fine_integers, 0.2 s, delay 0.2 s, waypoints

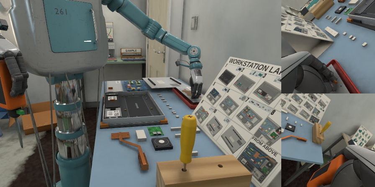R 337 -295 227, 2 0 -100, 97 26 2, 36, tips 15 19 124, 20 70 125, 4 71 125. L 424 464 44, -10 6 -99, -75 65 12, 0, tips 15 -40 123, 24 -52 125, 6 -52 124. Base. Camera 832 -413 348, -63 72 -30, 75 66 0
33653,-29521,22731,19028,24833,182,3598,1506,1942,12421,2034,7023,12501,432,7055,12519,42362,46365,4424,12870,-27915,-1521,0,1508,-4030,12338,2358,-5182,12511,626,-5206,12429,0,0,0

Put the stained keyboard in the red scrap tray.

33698,-29483,22851,18943,24909,151,2169,1686,4845,11621,2027,5077,11905,408,6073,12214,42338,46317,1943,12876,-27919,-1592,0,2041,-7728,10079,1874,-3367,11495,431,-3474,11296,1,4,-3
